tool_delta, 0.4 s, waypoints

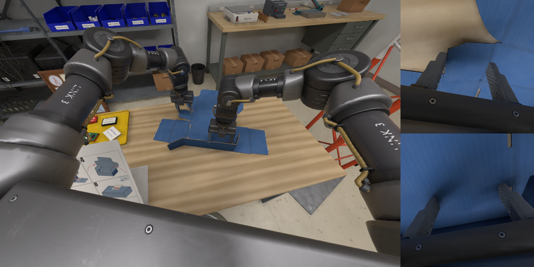R 99 548 373, 0 100 1, 99 0 -15, 90. L -86 526 553, 5 100 0, 99 -5 -14, 61. Base. Head 10 54. Camera 563, 0 80 60, 100 0 0

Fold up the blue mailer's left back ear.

R500499518500499500501 L502527474497499501498 B500500500
